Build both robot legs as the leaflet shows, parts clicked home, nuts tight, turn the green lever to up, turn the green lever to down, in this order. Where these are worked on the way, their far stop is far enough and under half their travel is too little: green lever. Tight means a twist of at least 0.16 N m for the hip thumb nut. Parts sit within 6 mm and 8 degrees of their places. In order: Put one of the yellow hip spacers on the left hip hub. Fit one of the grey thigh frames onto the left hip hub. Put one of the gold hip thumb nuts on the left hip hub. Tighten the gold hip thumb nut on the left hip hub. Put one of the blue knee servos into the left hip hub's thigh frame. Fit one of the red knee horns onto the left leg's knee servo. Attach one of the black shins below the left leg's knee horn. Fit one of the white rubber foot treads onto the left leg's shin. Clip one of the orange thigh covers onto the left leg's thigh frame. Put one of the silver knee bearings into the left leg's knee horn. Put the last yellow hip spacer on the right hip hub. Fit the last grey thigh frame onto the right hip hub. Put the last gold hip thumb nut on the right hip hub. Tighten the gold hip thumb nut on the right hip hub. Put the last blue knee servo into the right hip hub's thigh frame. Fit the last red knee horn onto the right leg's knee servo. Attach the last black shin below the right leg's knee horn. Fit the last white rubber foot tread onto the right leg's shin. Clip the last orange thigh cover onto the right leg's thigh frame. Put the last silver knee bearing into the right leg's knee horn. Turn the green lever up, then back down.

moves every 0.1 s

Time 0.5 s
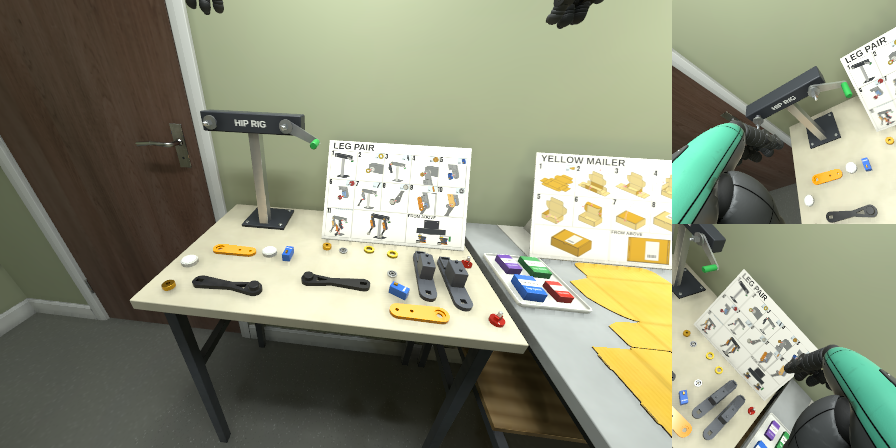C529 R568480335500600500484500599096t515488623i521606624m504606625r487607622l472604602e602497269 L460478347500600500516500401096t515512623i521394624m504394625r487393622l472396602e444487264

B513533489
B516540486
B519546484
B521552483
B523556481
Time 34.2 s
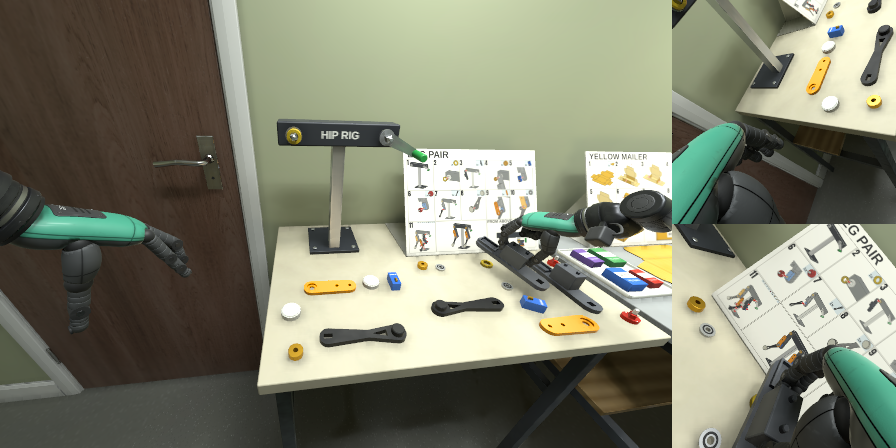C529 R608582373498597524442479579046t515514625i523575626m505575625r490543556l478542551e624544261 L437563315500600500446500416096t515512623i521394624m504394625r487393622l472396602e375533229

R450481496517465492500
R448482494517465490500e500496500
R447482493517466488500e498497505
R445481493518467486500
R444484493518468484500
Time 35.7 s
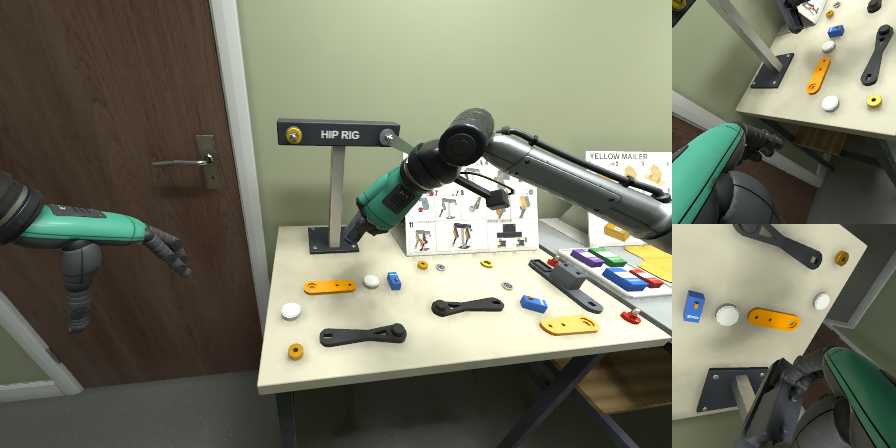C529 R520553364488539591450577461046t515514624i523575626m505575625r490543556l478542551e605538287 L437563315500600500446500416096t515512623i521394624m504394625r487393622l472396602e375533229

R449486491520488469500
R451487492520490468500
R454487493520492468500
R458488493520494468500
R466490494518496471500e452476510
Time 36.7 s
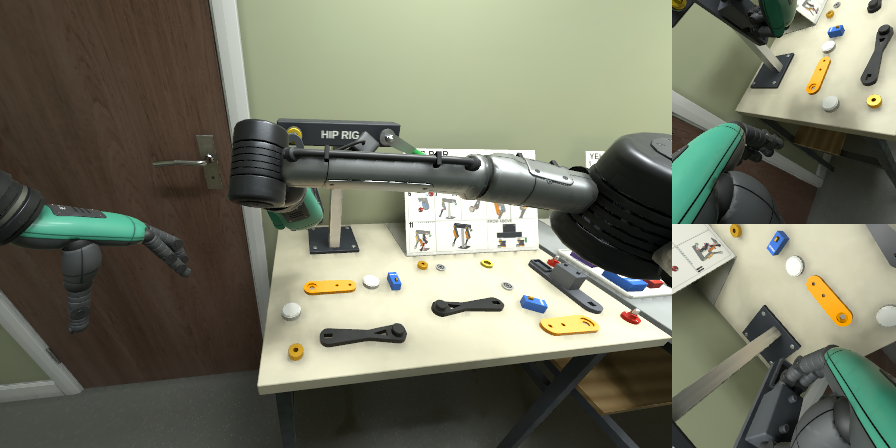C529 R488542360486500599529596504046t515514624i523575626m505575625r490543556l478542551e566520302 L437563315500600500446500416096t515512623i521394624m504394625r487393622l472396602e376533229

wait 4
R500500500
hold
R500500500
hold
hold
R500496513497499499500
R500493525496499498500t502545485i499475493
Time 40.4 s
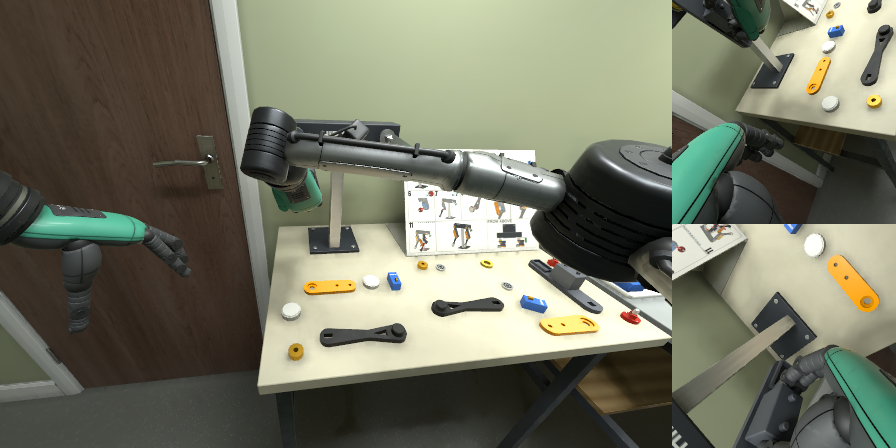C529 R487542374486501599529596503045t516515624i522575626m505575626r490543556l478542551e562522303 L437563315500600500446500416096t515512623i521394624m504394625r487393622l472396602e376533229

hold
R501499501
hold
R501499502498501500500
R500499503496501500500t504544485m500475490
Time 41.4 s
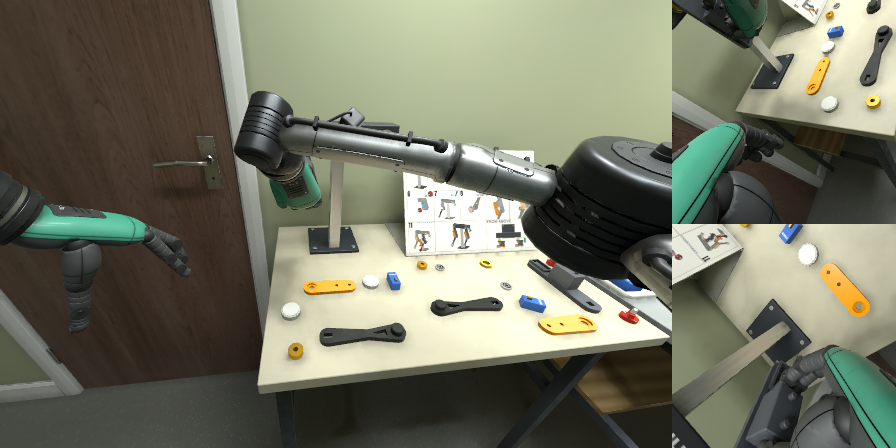C529 R487541375488508599531595496045t516515624i522576626m506575626r490543556l478542551e560521303 L437563315500600500446500416096t515512623i521394624m504394625r487393622l472396602e375533230

Rt503544486
hold
R500500508496502500500
R500500510493503499500
R499500511493502499500t504544485m500476491
hold
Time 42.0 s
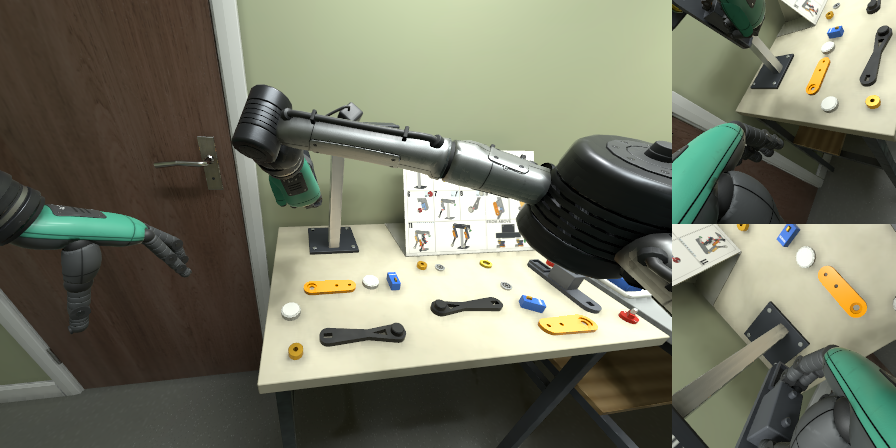C529 R487541375489512599531595492046t516516624i522577626m506576626r490543556l478542551e558521303 L437563315500600500446500416096t515512623i521394624m504394625r487393622l472396602e375533230

hold
hold
hold
R500501510494503499500
R500501511492503499500
R500501511
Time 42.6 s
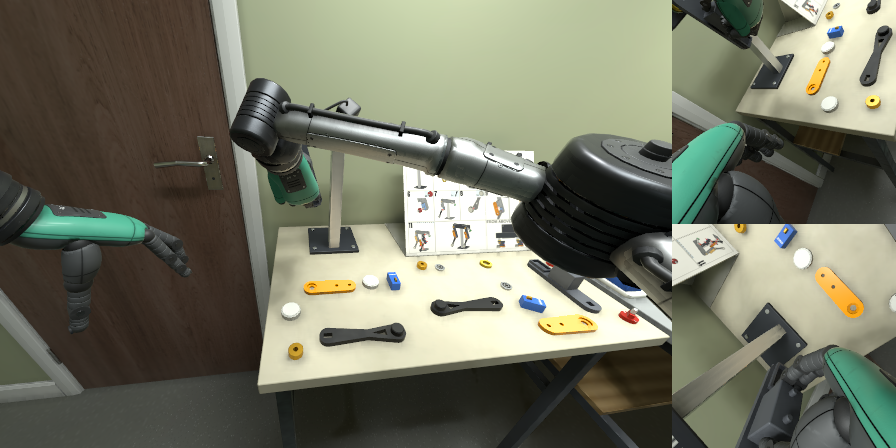C529 R486541376490515598531595488046t516517623i523578626m506578626r490543556l478542551e557521304 L437563315500600500446500416096t515512623i521394624m504394625r487393622l472396602e375533230

hold
R501502510496502499500
hold
R500502510
R500502511495502499500
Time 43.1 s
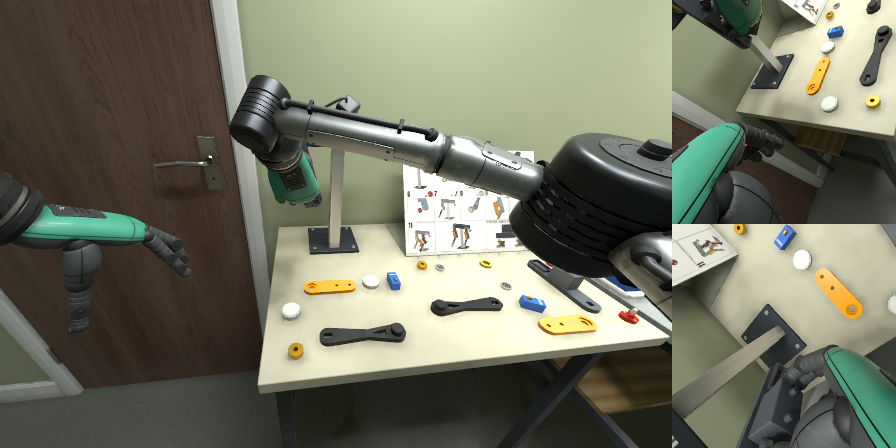C529 R486541376491516598531594488046t516517623i523578626m506578626r490543556l478542551e556521304 L437563315500600500446500416096t515512623i521394624m504394625r487393622l472396602e375533230

R500502513493503499500
hold
R500502511
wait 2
R501502512
R500502513
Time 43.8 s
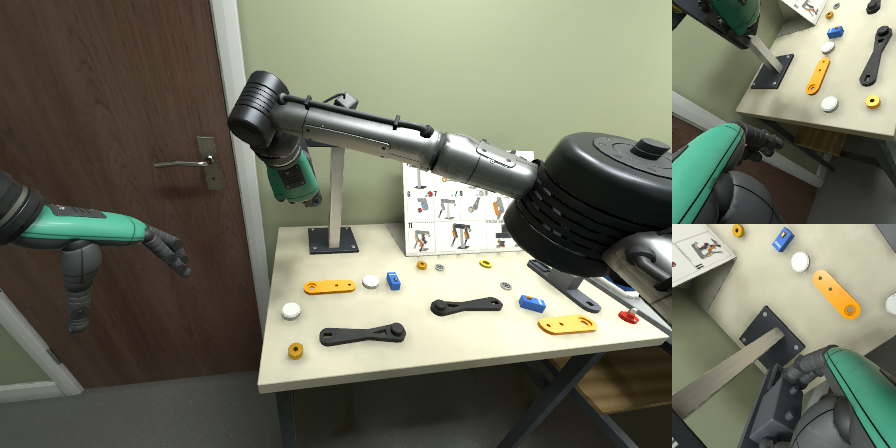C529 R486541377492518598531594485046t516518623i523579626m506579627r490543556l478542551e555521304 L437563315500600500446500416096t515512623i521394624m504394625r487393622l472396602e375533230

R500502513
hold
hold
R500502513
R500502514
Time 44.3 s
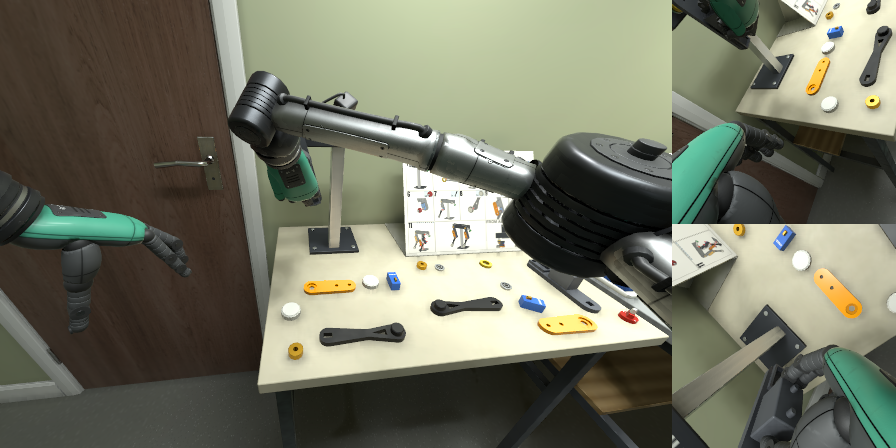C529 R486541378491518598531594485046t516519623i523580626m507580627r490543556l478542551e554521304 L437563315500600500446500416096t515512623i521394624m504394625r487393622l472396602e375533230

hold
hold
hold
R501501506497501499500
R502499501499500500500
R501499502
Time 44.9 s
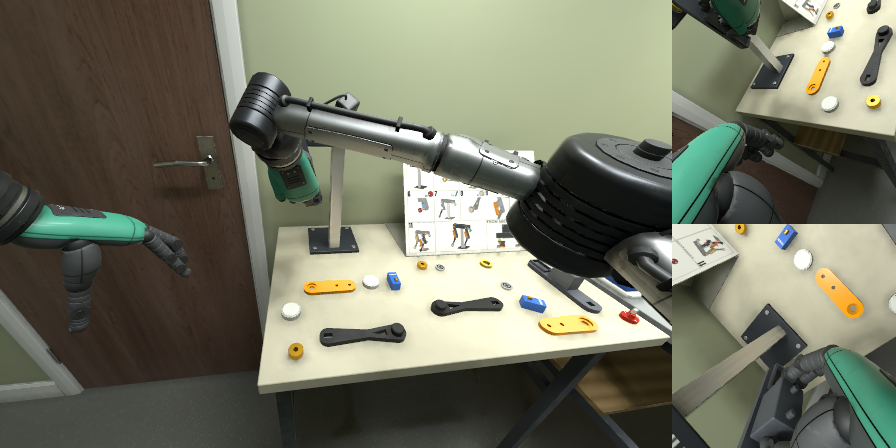C529 R487541376490517598531594487046t515518623i523579626m507579627r490543556l478542551e556521303 L437563315500600500446500416096t515512623i521394624m504394625r487393622l472396602e375533229

R500499502
hold
Ri498470493m499472490
hold
R501499501
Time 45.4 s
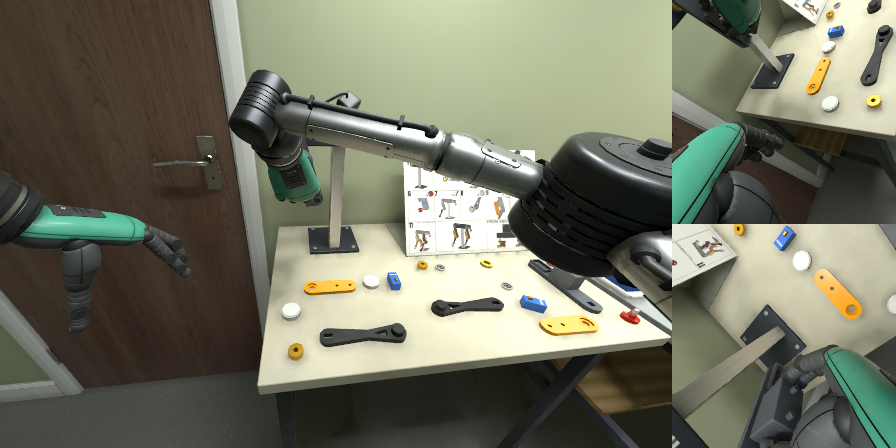C529 R487541376491518598531594486046t515518623i524579626m507579626r490543556l478542551e556521303 L437563315500600500446500416096t515512623i521394624m504394625r487393622l472396602e375533229

R501499499501500500500
R502501498507498500500
R502502496512495501500t505544484i498473492
R501501496508496501500i498474493m499476492
R500499497
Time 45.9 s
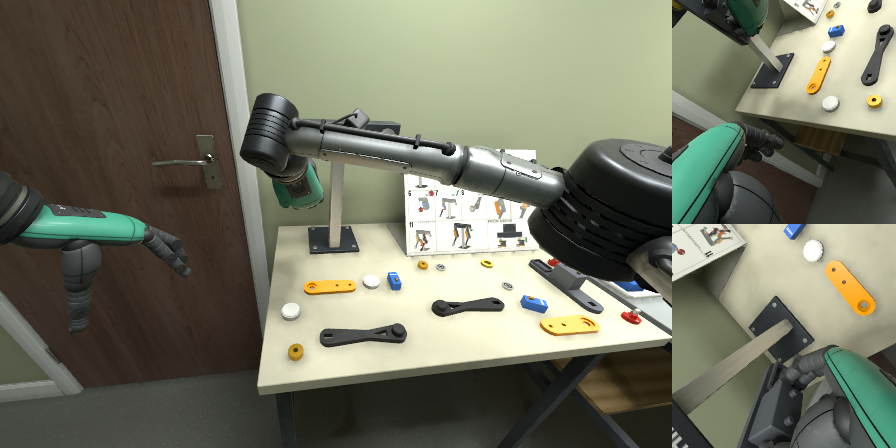C529 R487541374486506599530595499046t515515624i524576626m507577626r490543556l478542551e562522302 L437563315500600500446500416096t515512623i521394624m504394625r487393622l472396602e375533229

R499498498501500500500
hold
hold
R500498498t506546483i497475493
hold
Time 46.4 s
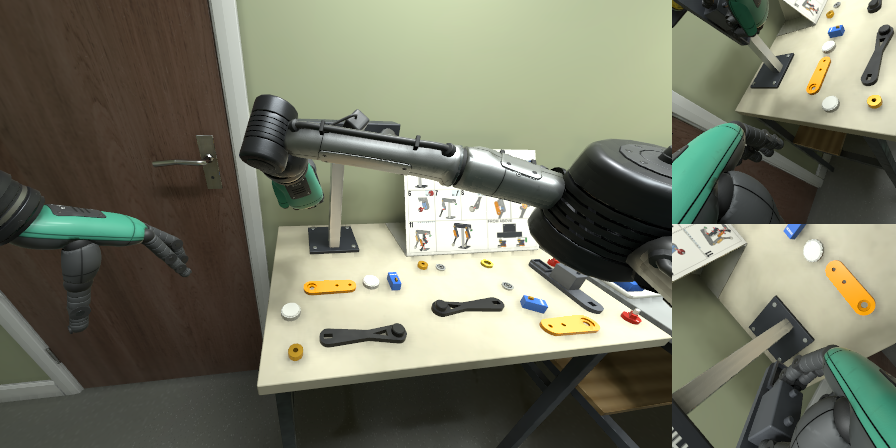C529 R487541374486506599530595499046t515515624i524576626m507577626r490543556l478542551e562522302 L437563315500600500446500416096t515512623i521394624m504394625r487393622l472396602e375533229

hold
R500498501
R500498502
R499498503
R499498504
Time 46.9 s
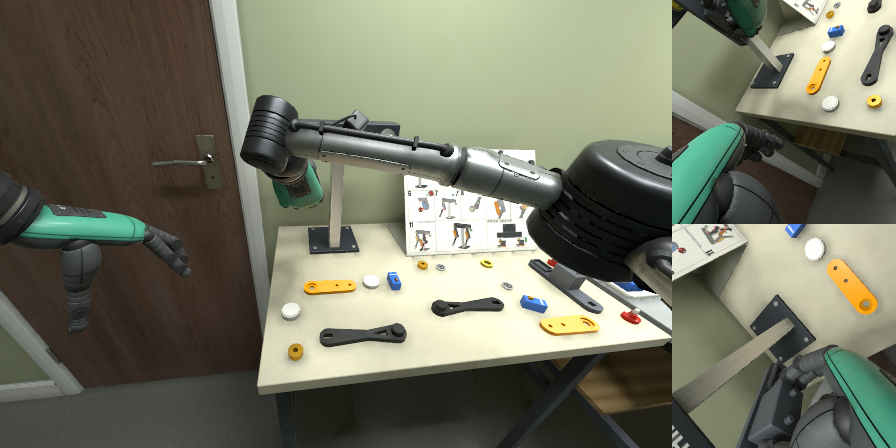C529 R487541375486506599530595499046t515516624i524577626m507577626r490543556l478542551e561522303 L437563315500600500446500416096t515512623i521394624m504394625r487393622l472396602e375533229

R499498504
R499498504
R499498504
R499498504
hold
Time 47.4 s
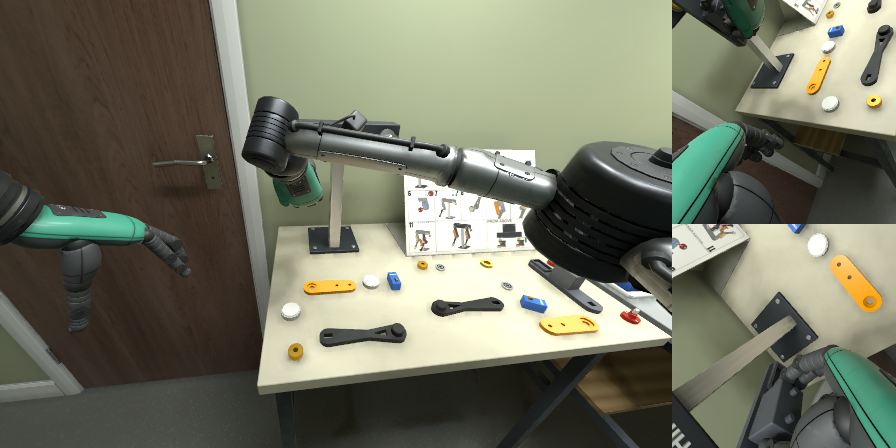C529 R487541377486505599530595500046t515516624i524577626m507578626r490543556l478542551e560522303 L437563315500600500446500416096t515512623i521394624m504394625r487393622l472396602e375533229

hold
R500498503497501500500
R499498504495502499500
R499498506494502499500t507544484i497473493
R499498507494502499500
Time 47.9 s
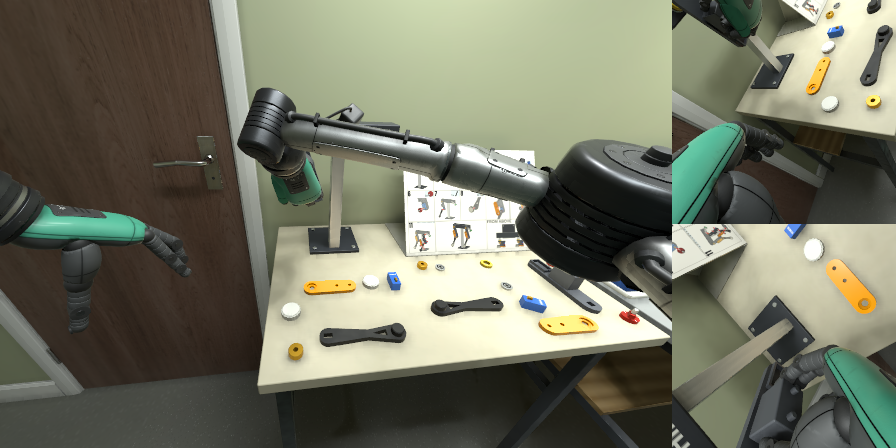C529 R487541378487510599531595494046t516518623i524579626m507579627r490543556l478542551e558522303 L437563315500600500446500416096t515512623i521394624m504394625r487393622l472396602e375533230

R500499507i497471492m498473490
R501499508497501500500
hold
R501500507t503541485m499472489
R501500507
R501499509495502499500
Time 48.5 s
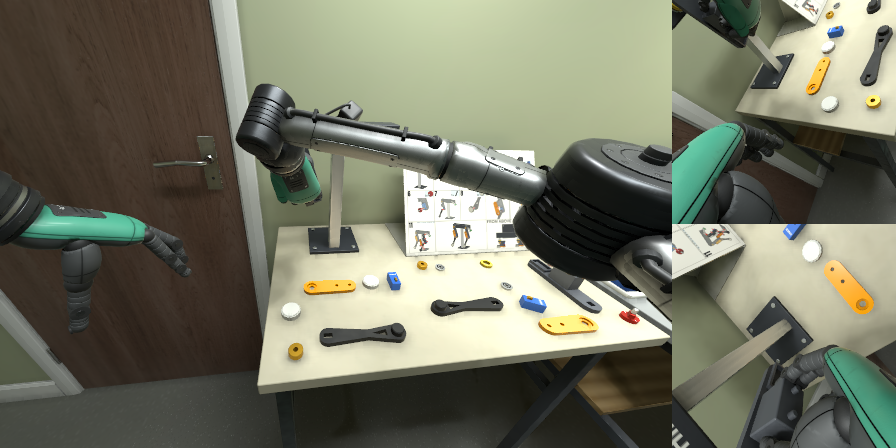C529 R486541378487511599531595493046t515518623i524579626m506579627r490543556l478542551e558522303 L437563315500600500446500416096t515512623i521394624m504394625r487393622l472396602e375533230

R500499510493503499500
hold
hold
hold
R500500512494502499500
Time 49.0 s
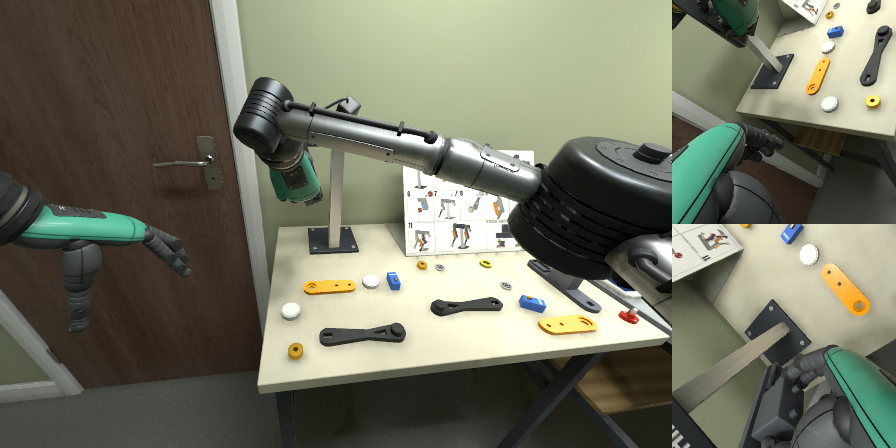C529 R486541378489514598531594490047t515519623i524580626m506580627r490543556l478542551e556522304 L437563315500600500446500416096t515512623i521394624m504394625r487393622l472396602e375533230

R500500513492503498500
hold
hold
hold
R500501514493502499500
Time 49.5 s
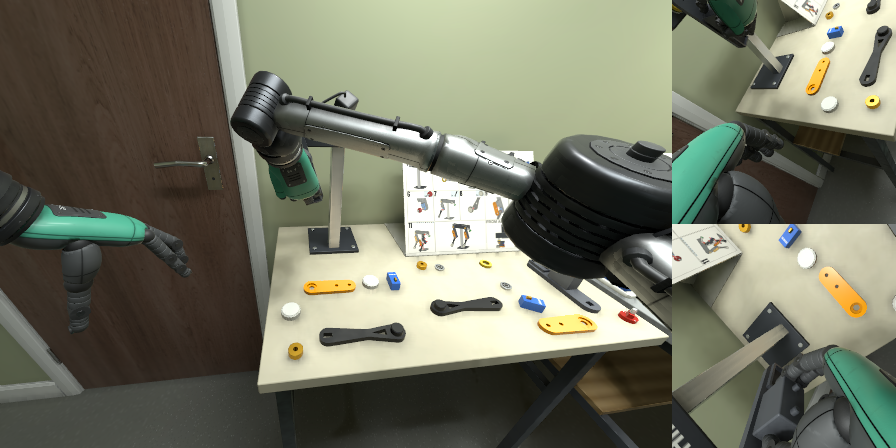C529 R486540378490517598532594487047t515520622i524581626m506581627r490543556l478542551e554521304 L437563315500600500446500416096t515512623i521394624m504394625r487393622l472396602e375533230

R500501515491503499500
hold
Rt505538488
R500503515
hold
R501502514
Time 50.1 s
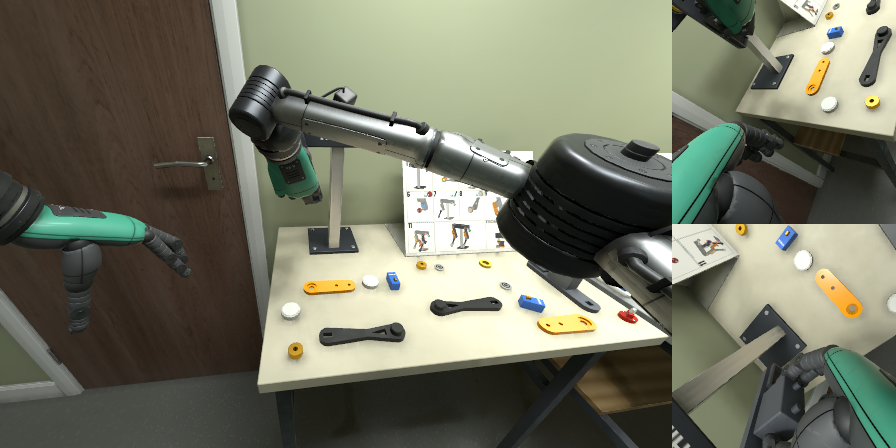C529 R486540379490520597532593484047t515521621i524583626m506582627r490543556l478542551e553521304 L437563315500600500446500416096t515512623i521394624m504394625r487393622l472396602e375533230

R501501508497501499500e497495498
R502499502498501500500
R501499502498501500500
R501499503
hold
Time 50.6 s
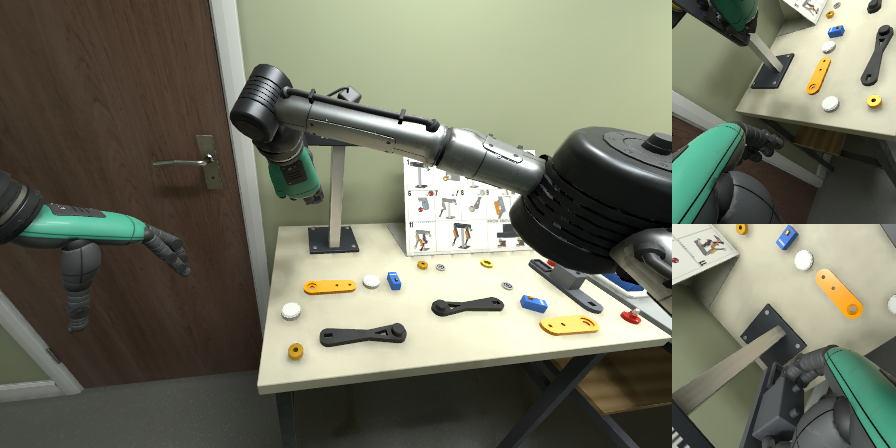C529 R487540377490519598531594485047t514519623i524581626m506581626r490543556l478542551e556520303 L437563315500600500446500416096t515512623i521394624m504394625r487393622l472396602e375533229

hold
R501499502
R502500500501500500500
R502501499510498502500t505541486i498470493m500471490
R502503498517495504500
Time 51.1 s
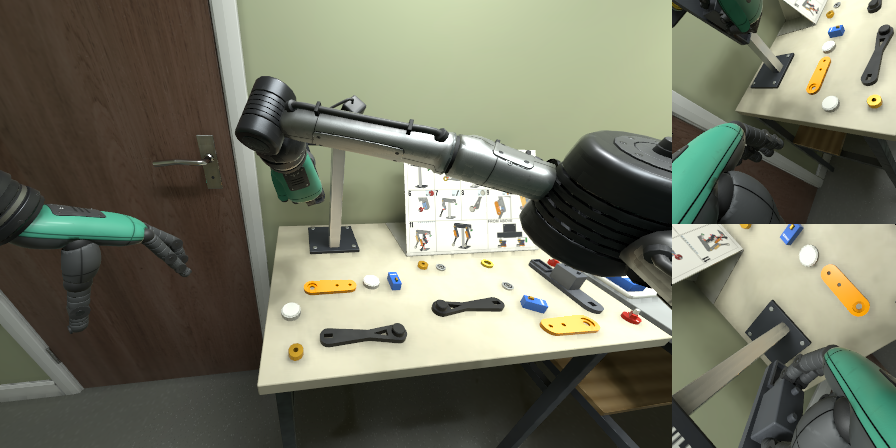C529 R488540376488509599530595495046t514517624i524578626m507579626r490543556l478542551e559520302 L437563315500600500446500416096t515512623i521394624m504394625r487393622l472396602e376533229

R502501497512496503500t506543484i498473493m499473491
R500498496505498501500
hold
Rt507545483m499474492
hold
hold
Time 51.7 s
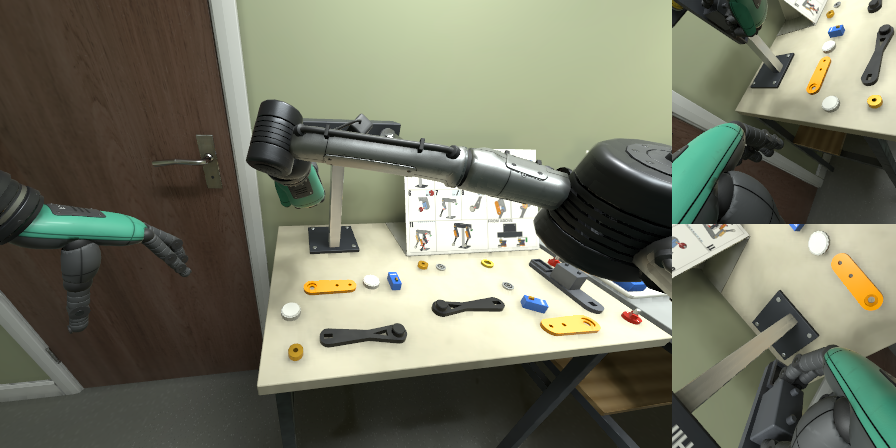C529 R488541376485502599529596502046t513517624i525577626m507578626r490543556l478542551e563521302 L437563315500600500446500416096t515512623i521394624m504394625r487393622l472396602e375533229

hold
R499497498
R499497500
R499497501t508545483
R499496502
R499496503
